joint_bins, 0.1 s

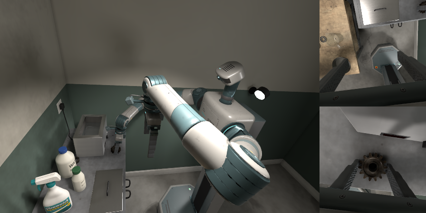R joints 65 36 -78 96 -119 83 -121, 659 -196 19, 17 0 -98, 0 -100 0, 71. L joints 124 39 -94 110 -59 97 -108, 499 180 438, 0 0 -100, 0 -100 0, 128. Torso joints 829. Camera 601 663 906, -22 -83 -50, -97 19 12

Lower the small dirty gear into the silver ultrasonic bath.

132 130 130 132 132 132 129 121 128 128 128 128 128 128 128 255 128
